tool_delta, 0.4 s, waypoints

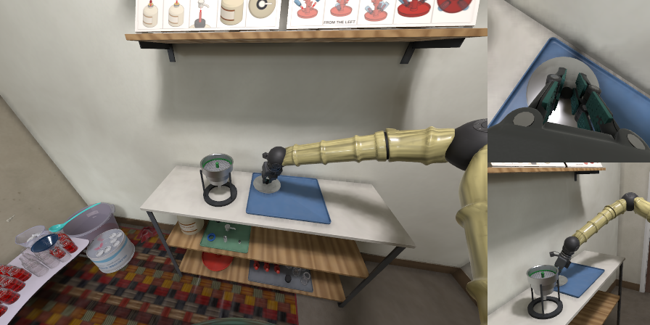R 122 549 664, -7 87 49, 99 1 13, 20. Camera 596, 0 56 83, 100 0 0

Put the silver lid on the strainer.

R522497461500500500480
